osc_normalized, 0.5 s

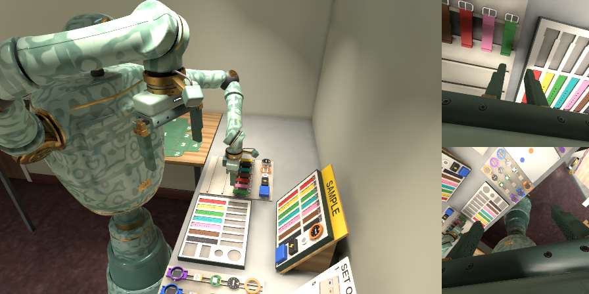R 463 -158 583, 3 0 -100, -10 -99 -1, 110. L 309 324 100, 0 0 -100, 40 -92 0, 31. Base. Camera 790 -491 885, -46 70 -55, 83 55 -1

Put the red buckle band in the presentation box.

[0.000, 0.000, 0.000, 0.000, 0.000, 0.000, -1.00, -0.070, 0.588, -0.179, 0.000, 0.000, 0.000, 0.44, 0.000, 0.000, 0.000]
